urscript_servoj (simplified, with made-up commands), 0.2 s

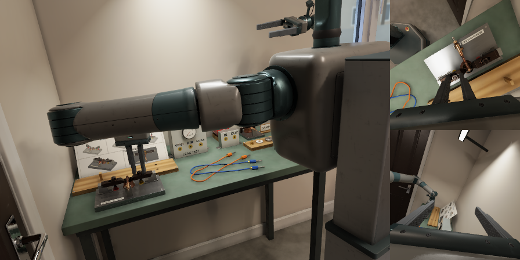R joints 58 40 6 111 -71 82 -25, 550 -245 562, 34 94 -7, 91 -30 28, 128. L joints 86 65 -95 105 -94 82 -171, 558 423 80, 0 0 -100, 51 86 0, 28. Torso joints 739. Base. Camera -408 618 546, 85 -41 -32, -46 -88 -10
right: servoj([1.0111, 0.6986, 0.1111, 1.9347, -1.2324, 1.4281, -0.4322])
right: rq_move(0)
left: servoj([1.5007, 1.1366, -1.6532, 1.8372, -1.6387, 1.4368, -2.9758])
left: rq_move(200)
set_torso([0.739])
set_base([0.000, 0.000, 0.0000])

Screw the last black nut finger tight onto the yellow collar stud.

left: servoj([1.5306, 1.1593, -1.6323, 1.8677, -1.6258, 1.4620, -2.9528])
set_base([0.000, 0.000, 0.0003])
